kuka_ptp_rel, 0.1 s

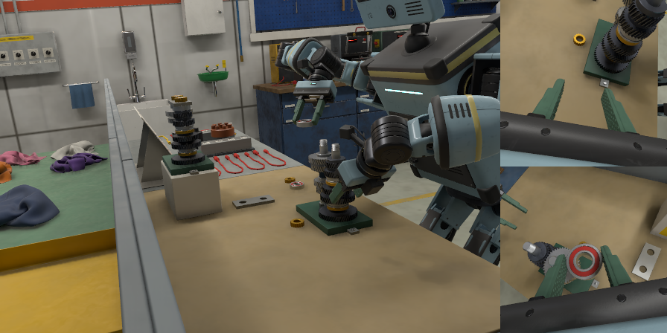R joints 141 39 -95 132 -111 62 65, 458 -39 266, 56 44 -71, 62 -78 1, 49. L joints 123 68 -102 103 -49 57 -65, 500 253 140, 6 -71 -71, -100 -9 1, 54. Torso joints 391. Base. Camera 969 1089 475, -28 -92 -26, -95 31 -8

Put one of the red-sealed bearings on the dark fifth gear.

R: PTP_REL {A1 0.52, A2 -5.60, A3 0.12, A4 -1.73, A5 -0.95, A6 2.94, A7 5.70}
R: GRIP(37.4)
L: PTP_REL {A1 -0.05, A2 -0.01, A3 -0.02, A4 0.01, A5 -0.02, A6 -0.05, A7 0.00}
